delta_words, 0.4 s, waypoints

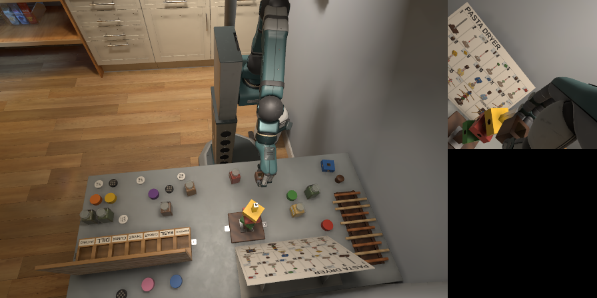R 149 741 335, -15 99 -7, 11 -5 -99, 25, tips 16 25 125, 21 65 125, 5 66 125. Base. Camera 1115, 3 86 51, 100 -3 0

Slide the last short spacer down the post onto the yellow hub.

R left 52 down 3 near 88 tipnear 1 cw 4 close 15t501514497i500492498m500495498 B500500500
